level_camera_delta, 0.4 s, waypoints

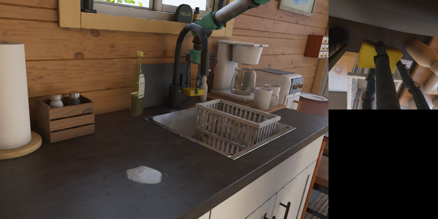R 178 292 1310, 0 100 1, -14 -1 99, 61. Camera 524, 2 30 95, 100 -8 0

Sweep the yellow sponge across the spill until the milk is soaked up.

R500500500500500500499
